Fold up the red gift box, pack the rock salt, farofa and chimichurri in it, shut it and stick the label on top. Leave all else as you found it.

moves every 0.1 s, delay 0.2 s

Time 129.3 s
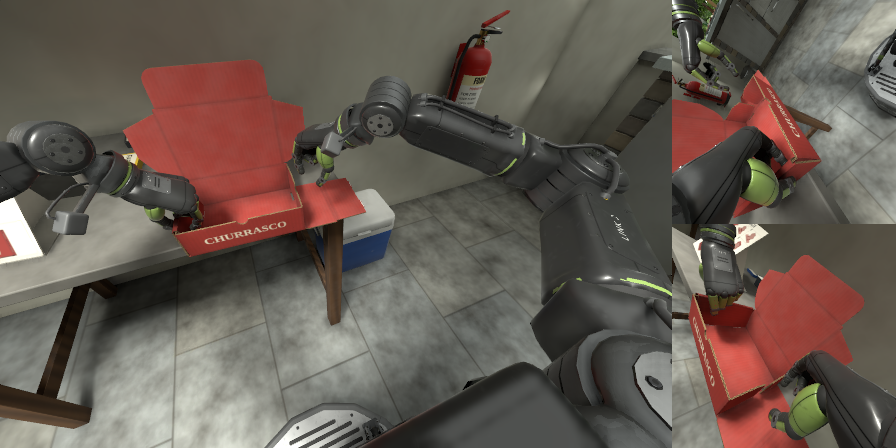C546 R486581363482598511423479560021t515522624i515572625m507544573r490541566l478539559e584558325 L421595339476595519407483466005t516466624i515437625m507455563r490457556l478458550e380541256

R520498487484526510500
R521498487484525509500t500498500i500503500
R525501491485524510500t500498500
R530507495486522513500t500496500i500503500
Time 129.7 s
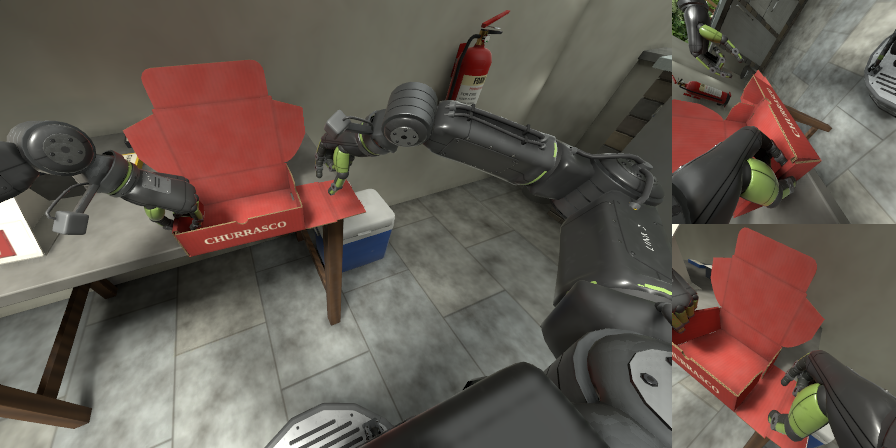C546 R495580356467594497459489591024t515520624i515574625m507543574r490540566l479539559e593559319 L421595339476595519407483466005t516466624i515437625m507455563r490457556l478458550e380541256

R539515501487519516500i500503500
R547523507488516518500t500497500i500503500
R552529511489513520500t500497500i500503500
R552533513491512521500t501497500i500503500 L500499499
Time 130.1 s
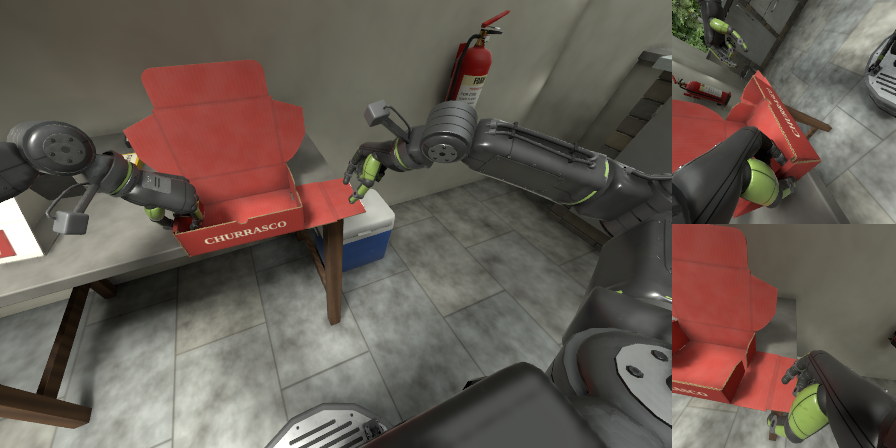C546 R511586357445583491489503599030t515516624i515578625m507543574r490540566l479539559e609560305 L421595339476595519407483466005t516466624i515437625m507455563r490457556l478458550e380541256

R535536509494510516500t501496500i500503500
R510539502496506510500t500497500i500503500
R489535496498503506500
R479525493499502503500t500499500
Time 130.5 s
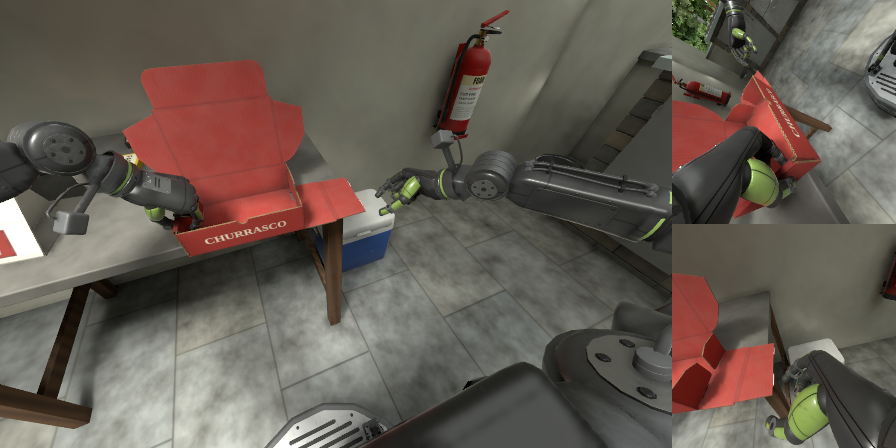C546 R524601361425566493501513599035t515512624i515582625m507543574r490540566l479539559e617557291 L421595339475595519407483466005t516466624i515437625m507455563r490457556l478458550e380541257

R475512492
R475500493501500499500
R481483495505496498500
R488467498509491496500t500501500i500499500
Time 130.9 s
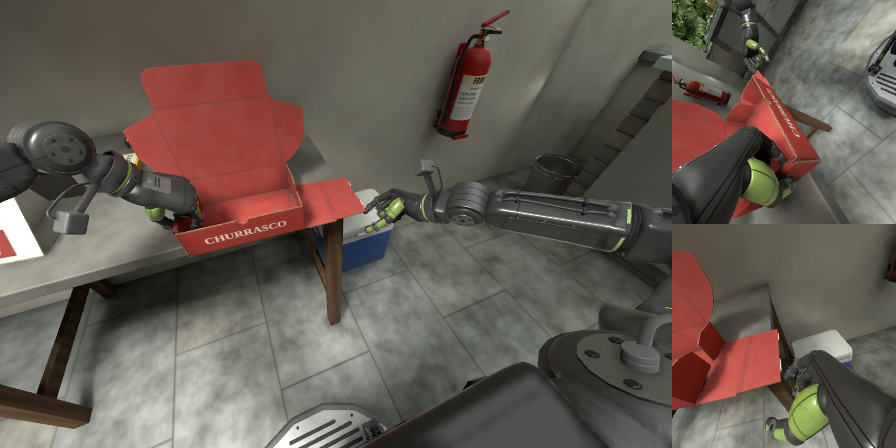C546 R515608358424564493503513599037t515511624i515583625m507543574r490540566l479539559e614562296 L421595339475595519407483466005t516466624i515437625m507455563r490457556l478458550e380541257

R493461499512485494500
R494462499514479493500i500498500e499491504
R491468499515477493500t500505500i501495500r500500499
R486473499517477494500t500509500i501491500m500500497r500500497l500500498 Lt501484495i502514496
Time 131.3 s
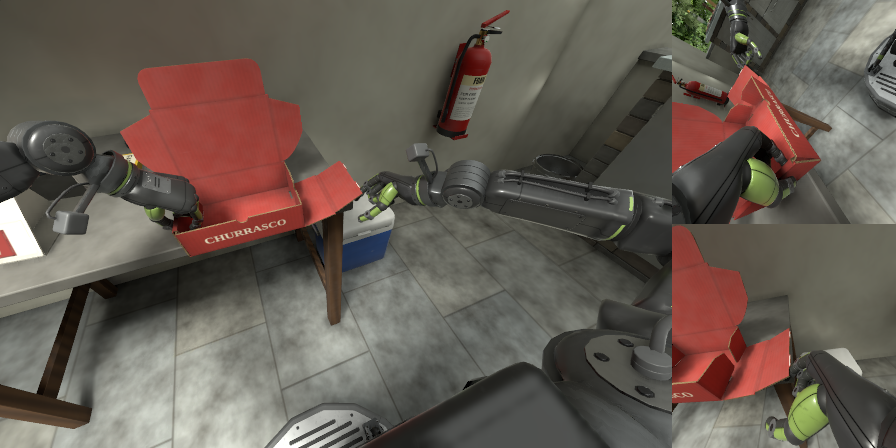C546 R512594358431571489482498598036t515512624i515582625m507543574r490540566l479539559e614559298 L421595339475595519407483466006t516466624i515437625m507455563r490457556l478458550e380541257

R483478498518476495500t500500501i501500500m499500500r500501500l500499500
R482478498518476495500t500497500i500503500r500500501l500500501
R480480497518477495500m500500502
R476483496518478496500i500503500
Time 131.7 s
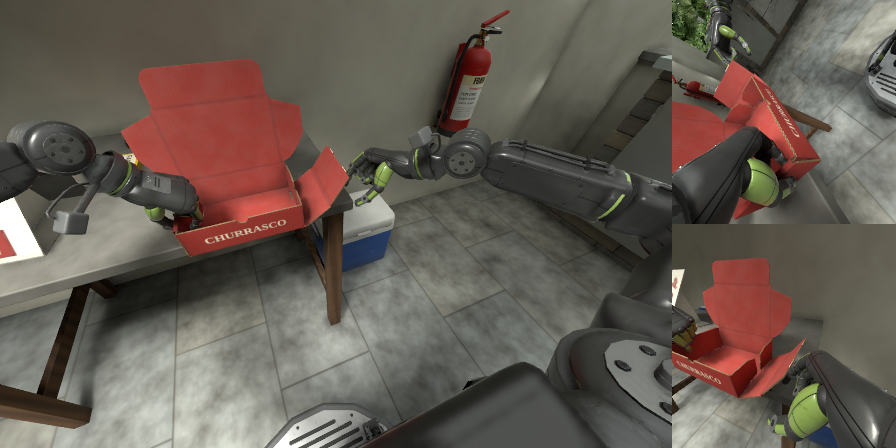C546 R506584357441580486449477583031t515515625i515579625m506543573r490540565l479539559e610560303 L421595339475595519407483466005t516466624i515437625m507455563r490457556l478458550e380541257

R472486496519478496500
R468488495519478496500
R467490494519478496500i500501500e474503524
R468492495519478496500
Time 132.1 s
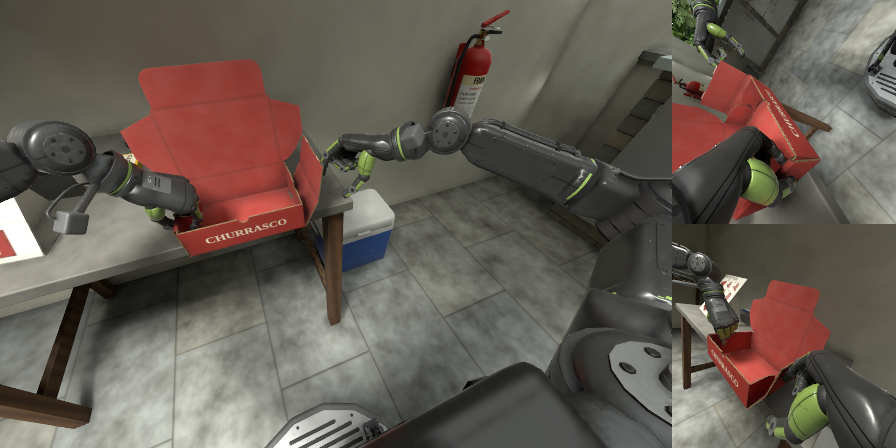C546 R494579356451586491424462553034t515513624i515581625m506543574r490540566l479539560e601562313 L421595339475595519407483466005t516466624i515437625m507455563r490457556l478458550e380541256

R471497497519478494500
R473502498518479493500
R476507498517479490500
R478510499517481486500 Lt501482493i503518494
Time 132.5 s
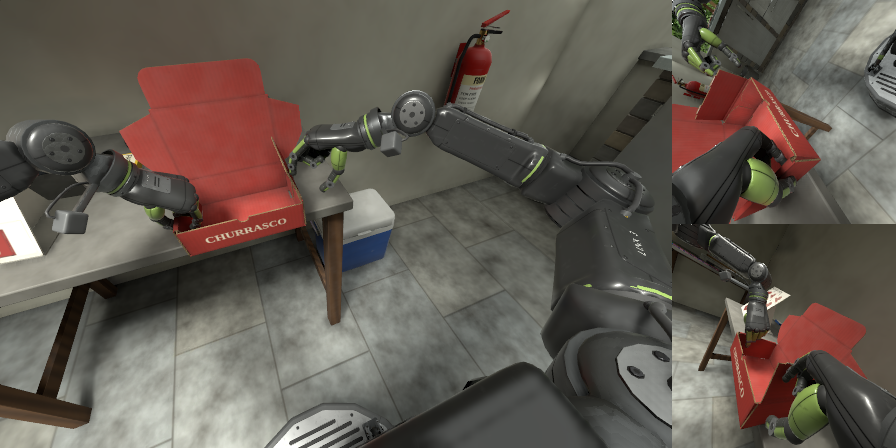C546 R482577355460592501409460514033t515513624i515579625m506543574r490540566l479539560e588563322 L421595339475595519407483466005t516466624i515437625m507455563r490457556l478458550e380541256

R481513500516482483500 Lt502478491i504521492
R483515500515484482500 Lt502474489i504525490
R488519501514487481500i501504500 Lt502472487i505528488
R494523502513491480500e473488509 Lt503469484i506530485
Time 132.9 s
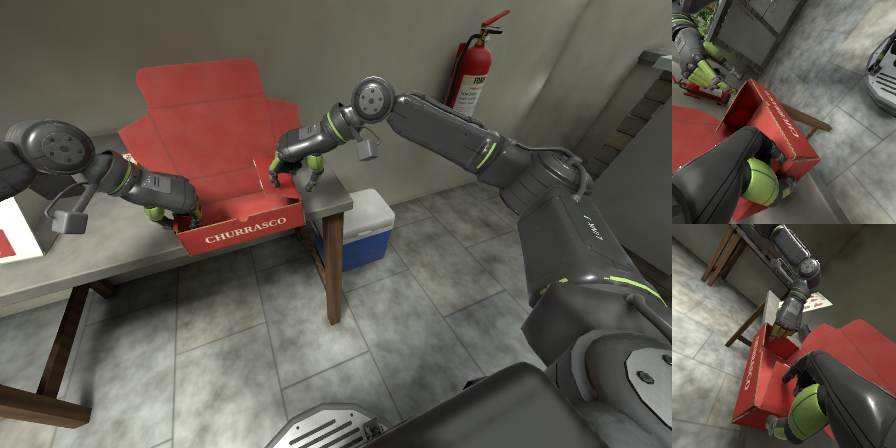C546 R475583356480597515404483480033t515513624i515579625m506543574r490540566l479539560e574561330 L421595339475595519407483466004t516465624i515438625m507455563r490457556l478458550e380541256

R499517502509496486500e484490505 Lt502474488i505524489
R501507501504499494500i500501501 Lt501483493i503516494m500500499
Lt500490496i502510497
hold
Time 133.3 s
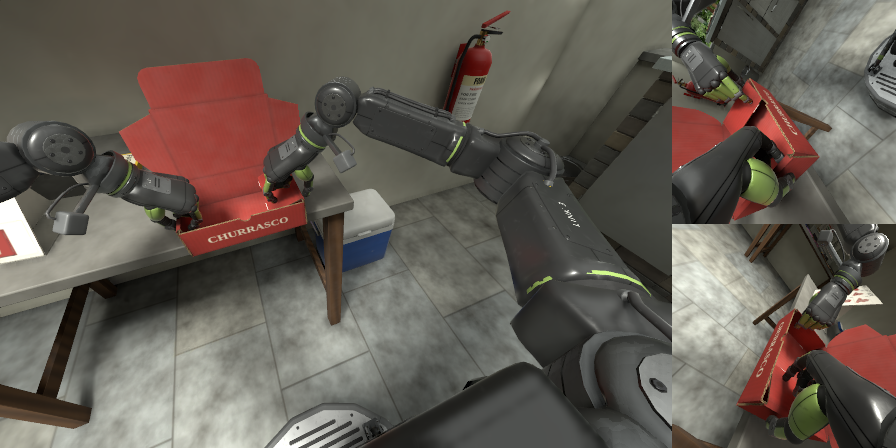C546 R474589358497596526404505472035t515513624i516582625m506543574r490540566l479539560e567558332 L421596339476595519407483466000t517460622i516441624m507455563r490457556l478458550e380541256

Ri500499500 Lm500500501
Lt500489496i502512496
Ri500498500
Rt500503500i500497500
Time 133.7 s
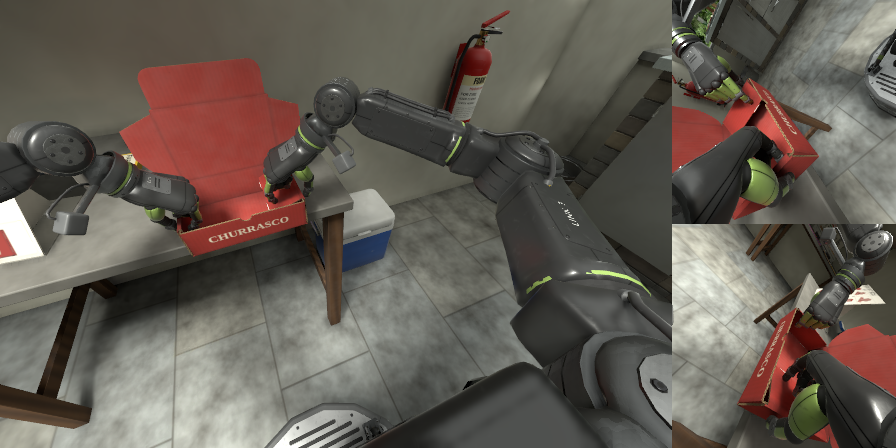C546 R474590358497596526404505471035t515513624i515582626m506543574r490540566l479539560e567558332 L421596339476595519407483466000t516461622i516441624m507455562r490457556l478458550e380541256

R499505504502497494500i500496499
R497512509504493488500i500498500
R496514511505492486500t501513499i501487499m500500498r500500498l500500498
R497512510505494486500t502527494i503474495m500500497r500500497
R499507506504497489500t502529493i503472493m500500497r500500497l501500497
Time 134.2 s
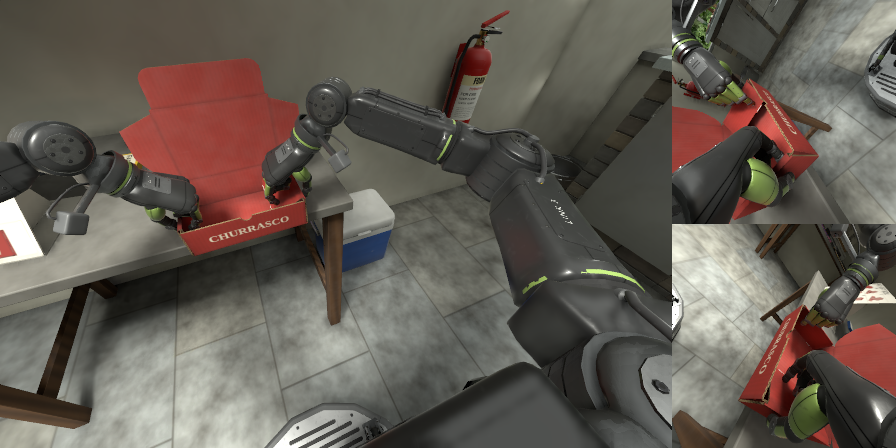C546 R473592360504596529407514467031t515515624i515580625m506543574r490540566l479539560e562557333 L421595339475595519407483466000t516461622i516440625m507455563r490457556l478458550e380541256

R500504501503498493500t501526493m500500497r500500497
R500503498503499495500t502529490i502483494m500500497r500500497l501501498 Lt500485494i502515494
R500504498503500495500t502530489m500500497r500500497l500500498 Lt501481492i503519492
R500504499t502531488i502482494m500500497r500500497l500500498 Lt501478490i503522490
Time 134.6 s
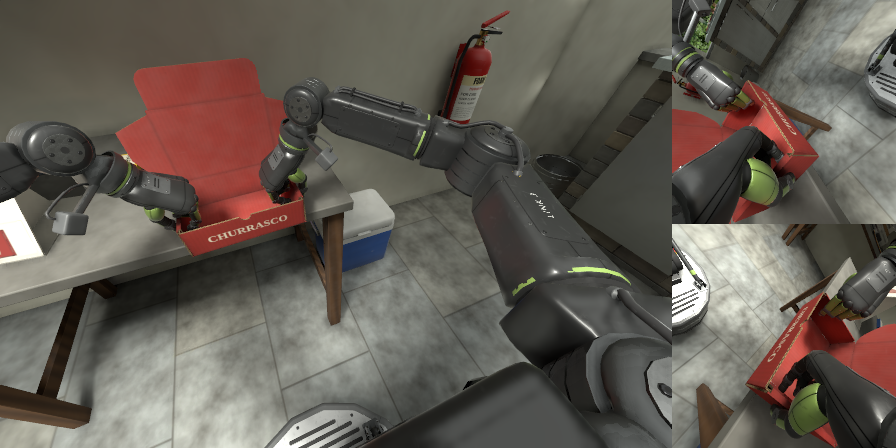C546 R474595363518592536413532463008t516528623i517560622m506543570r490540562l479539557e554554334 L421596339475595519408483466000t517461622i517441624m507455563r490457556l478458550e380541256

R501504499t502532487i502481493m500500497r500500497l500500498 Lt502475488i504525488
R502504500t503534486i503480492m500500497l500501498 Lt501472486i502528486
R501503500500500499500m500500497r500501498l500501498 Lt500470485i501529485
R501503500 Li504528485
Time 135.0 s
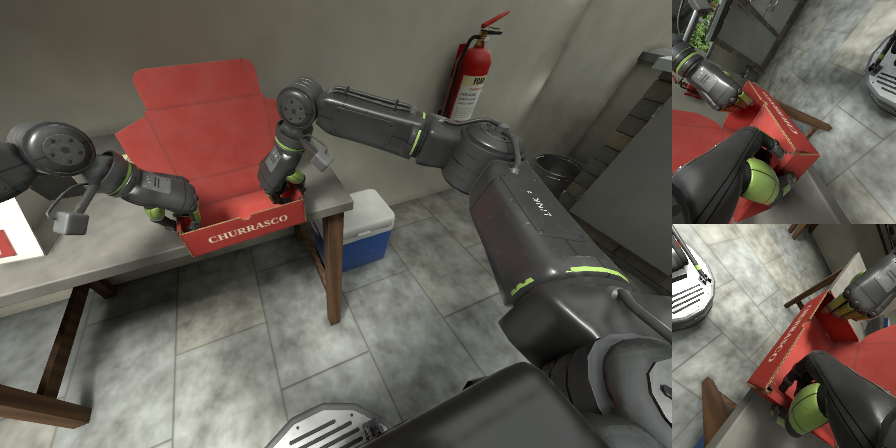C546 R474595364521590537414535463006t515530623i516559623m507543566r490540559l479540554e553554334 L421596339475595519408483466000t519461622i519442625m507455563r490457556l478458550e380541257

R500503498 Lt503470484
R500502497t503531486i501480491m500501499r499501499l500501499
R500502497
R501503498m500501499r499501499l500501499
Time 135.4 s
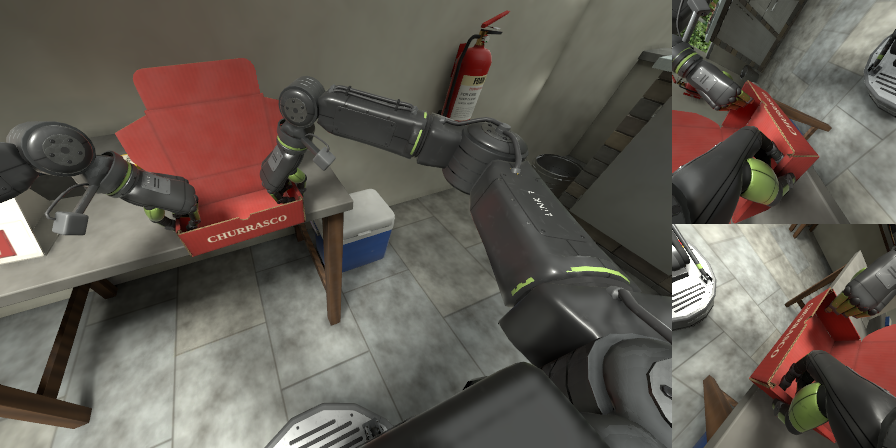C546 R475595364522590538414536464000t517535622i519555622m507543564r491541557l479541552e553554334 L421596339475595519408483466000t517462623i516443624m507455563r490457556l478458550e380541256

R502503499r500502499
Ri503479490
hold
R502502500499500503500
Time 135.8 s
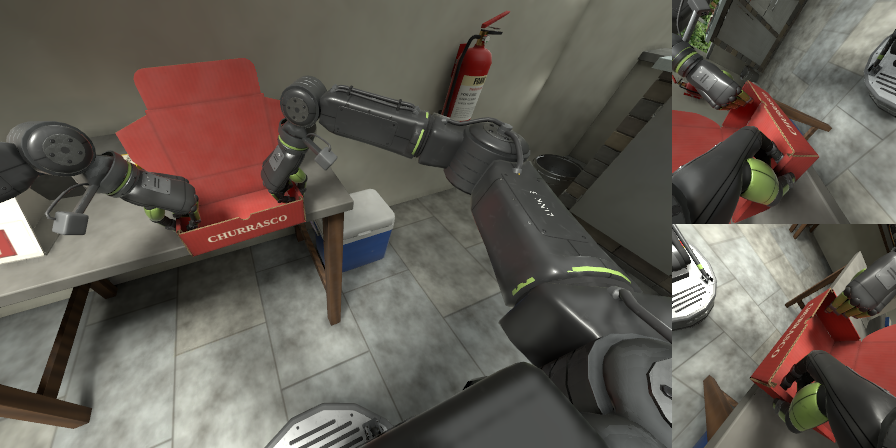C546 R475595364521590537414536463000t516537622i517556623m507545563r490543556l478542551e554554334 L421596339476595519407483466000t517461622i516443624m507455563r490457556l478458550e380541257

R503501500497500506500
R504500501496500509500
R504499501496501510500
R503500501497501507500
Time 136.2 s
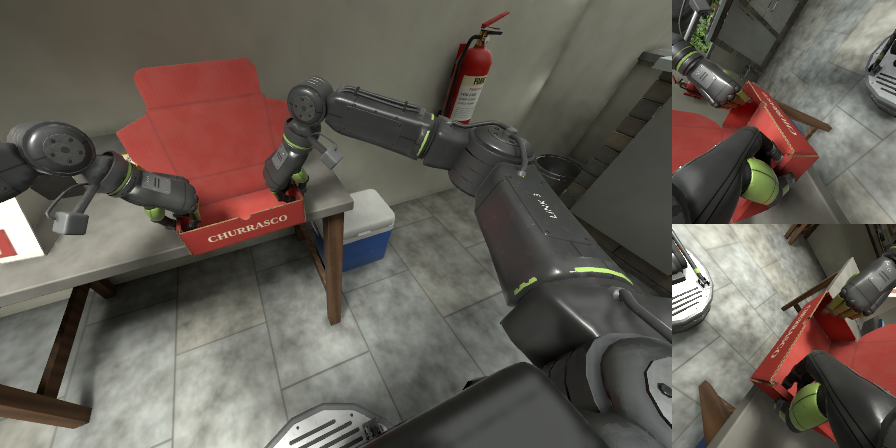C546 R476595364514593534412527462000t515538622i516557623m507545563r490543556l478542551e558556334 L421596339476595519407483466000t517461622i516443624m507455563r490457556l478458550e380541257

R501500500499500503500t506526487i505477488 Lt502475488i505523489
R500500499 Lt501482493i503515494m500500499
hold
Lt500488495i502510496
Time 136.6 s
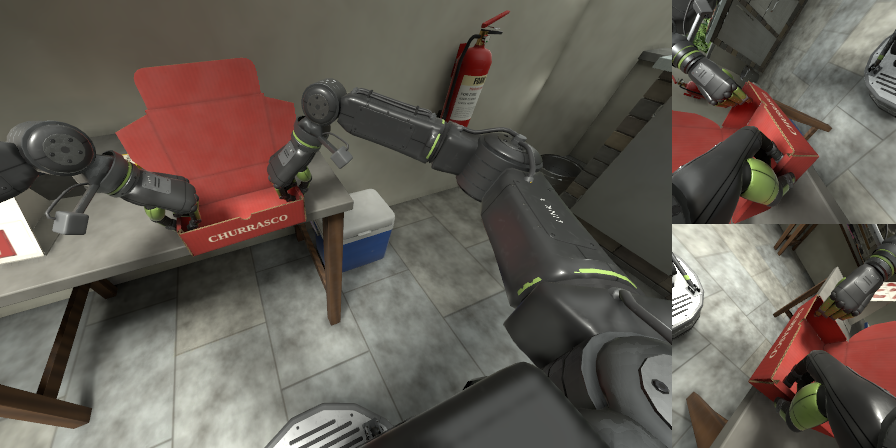C546 R476595364509594532410521461000t515538622i516557623m507545563r490543556l478542551e560557333 L421596339476595519407483466000t517461622i516443624m507455563r490457556l478458550e380541256

Rt505525488i504478489 Lt500488496
R500497503499499503500t505521491i503482492 L499497504500497499500
R498495508498498506500t505519492i503484493 L496494510501494498500t499489496i501509497
R495495514497499507500t505517493i503487494 L493494516501495497500t499492497i500507498m500500501
R493496518497500506500t504509497i501494498m500501499l500500499 L490496521502499496500t500493497i501506498
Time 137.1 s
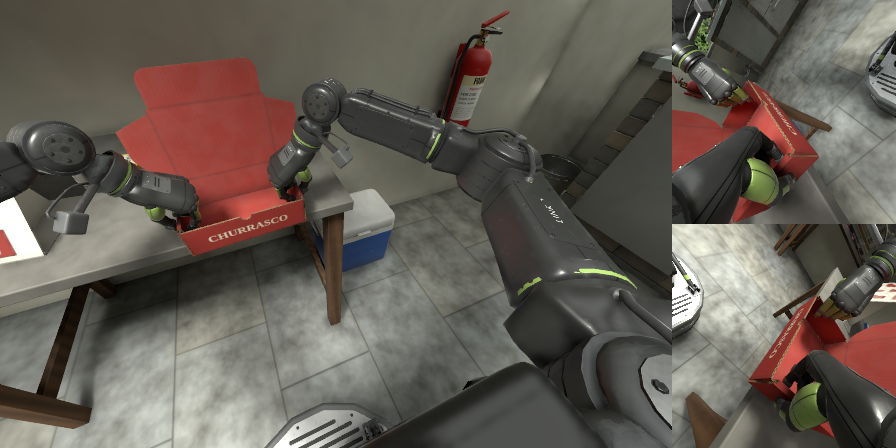C546 R476594366506595531410519460000t515538622i516557623m507545563r490543556l478542551e560558333 L421595340476595518408484463000t516462623i516442625m507455562r490457556l478458550e381541257

R491497521498501506500t503502500i499499500e486500502 L489498524503501494500e508509514
R491498522498502506500t502501500 L488499526503501494500i501507498e510510515
R492499520498502506500i500499499 L489499524503502495500t501494498i500505498e511511516
R494501518498502505500m500500501 L491501519502502495500e511510515
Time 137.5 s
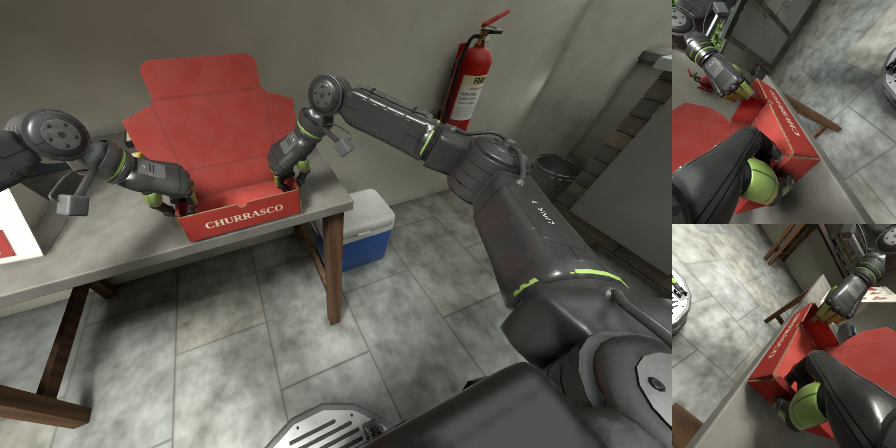C546 R472593374497596527409508460000t517537622i516559624m507546562r490543556l478542550e555559334 L416594350483596520408492461000t515462622i516441625m507455563r490457556l478458550e384544262

R496504512499502504500t501507499i500495499l501500501 L494503513502501496500i501506498e508509511
R497506506499501503500 L496505507502500497500
R499507503i501494499 L498505503
R500510501t501509497i501492498 L500507501
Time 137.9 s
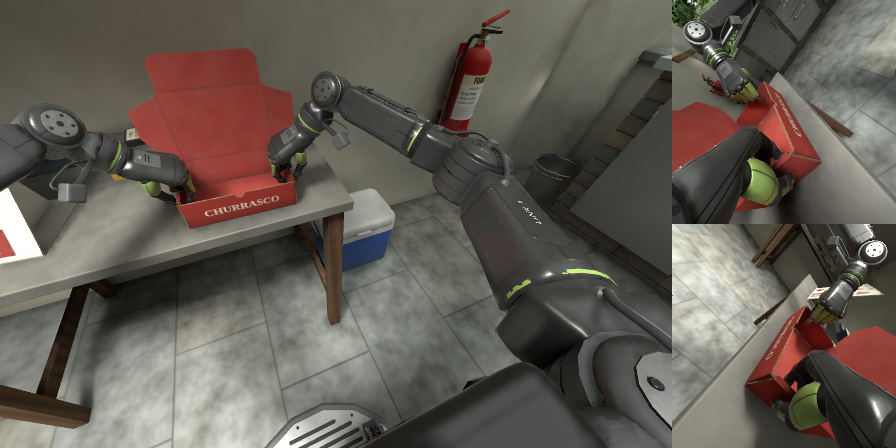C546 R470594380492597524408501462001t517536623i516560624m507546562r490543556l478542550e551560334 L413595357489597523407498463000t515461622i516441625m507455563r490457556l478458550e387547266

R501512500t501512496i502490497 L500509500t502492498i501508498
R501514500t501514495i502489496 L500511500t502490497i501510497
R501514500t501516494i502487495m500499501 L500511500t503487496i502511497
R501514500t500517493i503484494 Lt503485494i502512495
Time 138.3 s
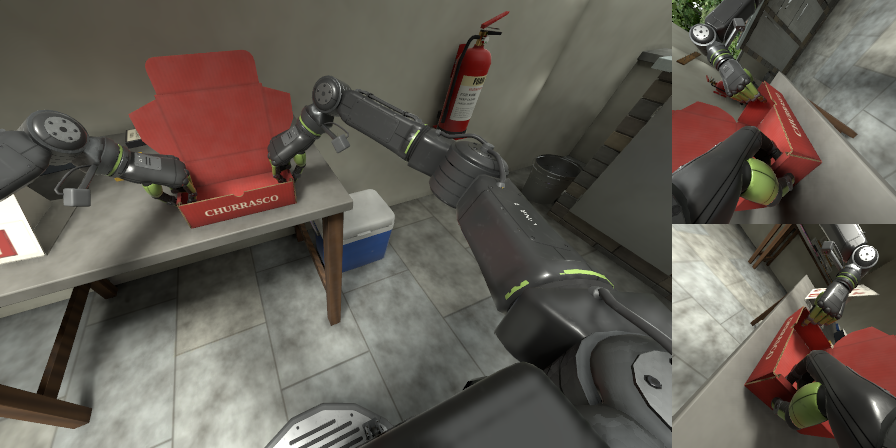C546 R469595382489596524407499462000t518537623i516558624m507546562r490543556l478542551e550561335 L413596359491596525407501463000t515462622i516442624m507455562r490457556l478458550e387550268

Lt503483493i503514494
Lt503482493i502515494
hold
Lt503483493
Rt500519493i501484493 Lt504480492i503516494
